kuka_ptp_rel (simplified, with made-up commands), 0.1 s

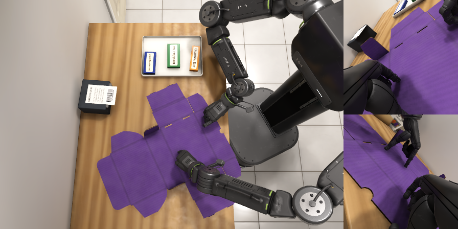R joints 46 39 -90 125 -3 -78 83, 413 -54 4, 21 4 -98, 96 20 21, 30, tips 13 10 91, 13 68 91, 5 37 62, -8 34 56, -18 33 50. L joints 81 24 -111 70 118 -33 -45, 572 42 13, 0 -1 -100, -30 95 -1, 52, tips 12 5 105, 12 -81 106, 5 -37 56, -8 -34 50, -18 -34 45. Torso joints 771. Base. Camera 666 109 1056, -11 -24 -96, -90 43 0

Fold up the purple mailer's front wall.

R: PTP_REL {A1 0.10, A2 -0.08, A3 0.12, A4 -0.01, A5 0.21, A6 -0.07, A7 -0.12}
R: GRIP(30.2)
L: PTP_REL {A1 -0.05, A2 -0.03, A3 0.05, A4 -0.11, A5 0.05, A6 -0.06, A7 -0.09}
L: GRIP(36.2)
L: SET_thumb({thumb_x -0.1, thumb_y 1.3, thumb_z -0.2})
L: SET_index({index_x -0.1, index_y -1.2, index_z 0.1})
L: SET_ring({ring_x 0.0, ring_y -0.9, ring_z -0.9})
